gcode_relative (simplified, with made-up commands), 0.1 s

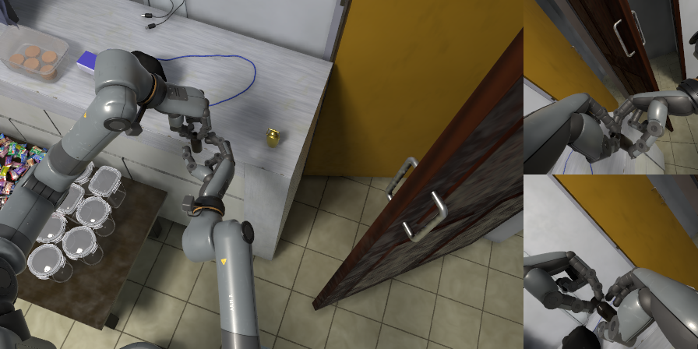R 514 386 1025, -17 97 -15, 99 17 0, 36, tips 17 21 123, 26 73 125, 6 73 124, -13 40 67. L 512 398 1062, 2 -7 -100, -98 17 -3, 0, tips 16 -35 123, 24 -57 124, 6 -45 64, -14 -43 57. Camera 393 -96 1904, 22 37 -90, 90 -43 4

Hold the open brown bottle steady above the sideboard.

T1 G91 G1 X0.0 Y0.0 Z0.0 A0.0 B0.0 C0.0 S26.9
T2 G91 G1 X0.0 Y0.0 Z0.0 A0.0 B0.0 C0.0 S0.3
